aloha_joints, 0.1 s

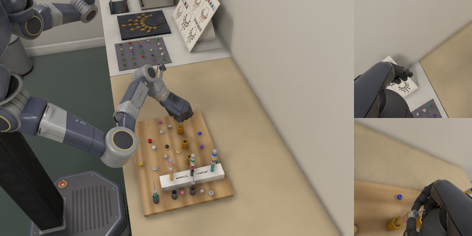R joints 15 63 -85 79 24 -90 94, 570 -63 111, 4 1 -100, 86 -50 3, 3, tips 18 33 106, 18 58 108, 7 45 64, -10 42 58, -22 41 53. L joints 47 77 -28 93 52 -116 13, 505 339 417, 0 0 -100, -100 0 0, 96, tips 15 12 123, 21 -106 124, 4 -106 125, -13 -107 122, -28 -104 102. Torso joints 626. Base. Camera 390 -814 974, 15 65 -74, 97 -23 -1
[0.824, 1.336, -0.480, 1.625, 0.900, -2.017, 0.225, 1.00, 0.015, 0.012, 0.123, 0.021, -0.106, 0.124, 0.004, -0.106, 0.125, -0.013, -0.107, 0.122, -0.028, -0.104, 0.102, 0.261, 1.104, -1.488, 1.382, 0.417, -1.572, 1.645, 0.03, 0.018, 0.033, 0.106, 0.018, 0.058, 0.108, 0.007, 0.045, 0.064, -0.010, 0.042, 0.058, -0.022, 0.041, 0.053, 0.626, 0.000, 0.000, 0.000]

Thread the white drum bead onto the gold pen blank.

[0.824, 1.336, -0.480, 1.625, 0.900, -2.017, 0.225, 1.00, 0.015, 0.012, 0.123, 0.021, -0.106, 0.124, 0.004, -0.106, 0.125, -0.013, -0.107, 0.122, -0.028, -0.104, 0.102, 0.261, 1.104, -1.488, 1.382, 0.417, -1.573, 1.645, 0.02, 0.018, 0.033, 0.106, 0.018, 0.058, 0.108, 0.007, 0.045, 0.064, -0.010, 0.042, 0.058, -0.021, 0.041, 0.053, 0.626, 0.000, 0.000, 0.000]
